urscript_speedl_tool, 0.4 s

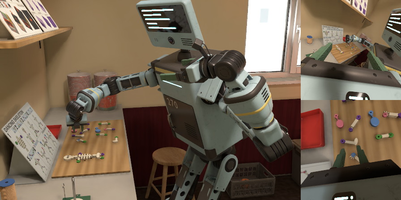R -430 628 1648, -12 79 61, 98 0 19, 35. L 79 174 1001, -70 16 70, 65 -27 71, 110. Base. Camera 1528, 0 27 96, 100 2 0

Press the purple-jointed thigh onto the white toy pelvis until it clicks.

speedl(in_tool([0.083, 0.022, 0.081, -0.42, -0.03, 0.56]), a=5) # right
rq_move(174) # right
speedl(in_tool([0.000, 0.000, 0.000, 0.00, 0.00, 0.00]), a=5) # left
rq_move(0) # left
set_base([0.000, 0.000, 0.000])
